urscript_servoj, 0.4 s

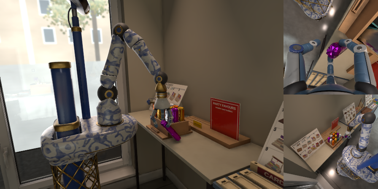R joints 2 12 -30 138 11 32 -39, 321 -153 119, 1 -1 -100, 100 -3 1, 53, tips 0 -39 147, 30 16 148, -27 14 148. Torso joints 539. Base. Camera -108 -944 449, 36 92 -18, 93 -38 -5
servoj([0.0364, 0.2032, -0.5259, 2.4005, 0.1908, 0.5593, -0.6876])
rq_move(160)
set_thumb([0.000, -0.039, 0.147])
set_index([0.030, 0.016, 0.148])
set_middle([-0.027, 0.014, 0.148])
set_torso([0.539])
set_base([0.000, 0.000, 0.0000])

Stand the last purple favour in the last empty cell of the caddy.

servoj([-0.0861, -0.0677, -0.5214, 2.2967, -0.0524, 0.8994, -0.3791])
rq_move(186)
set_index([0.024, 0.014, 0.147])
set_middle([-0.021, 0.014, 0.146])
set_base([0.000, 0.000, -0.0001])
